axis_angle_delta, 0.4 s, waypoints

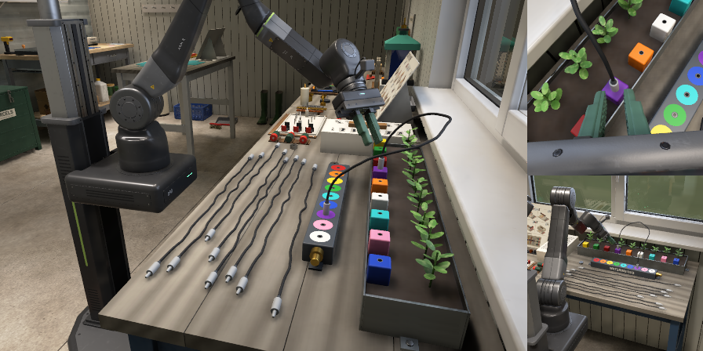R 701 -56 999, 42 -52 -74, -78 -63 0, 19. Base. Camera 678 -957 1278, -24 89 -39, 97 25 -1

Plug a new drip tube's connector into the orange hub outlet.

position: -3.4 2.5 5.2; rotation: 0.76 0.52 -0.40 23.1
